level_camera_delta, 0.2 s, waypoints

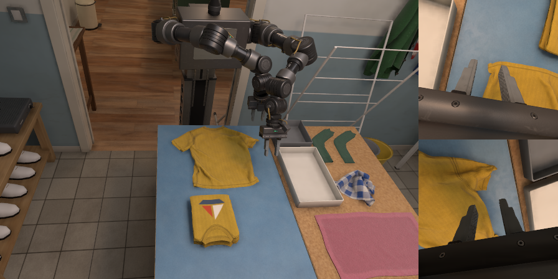R 339 880 1114, 12 99 0, 99 -12 1, 36. L 371 882 880, 7 88 -46, -99 0 -15, 36. Base. Camera 1889, 8 68 73, 99 -11 0

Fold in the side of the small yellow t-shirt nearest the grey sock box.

R499500500 L475500489500504500500 B500500516
